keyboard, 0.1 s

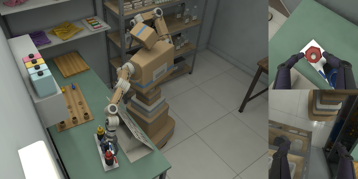R 0 1162 1891, 0 100 0, -68 0 -73, 126, tips 0 -74 146, 0 74 147. L -173 1283 778, -15 91 -38, -94 0 35, 51, tips 0 34 146, 0 -33 146. Base. Camera 1400, 0 68 73, 100 1 0

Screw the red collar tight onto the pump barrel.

L> q7
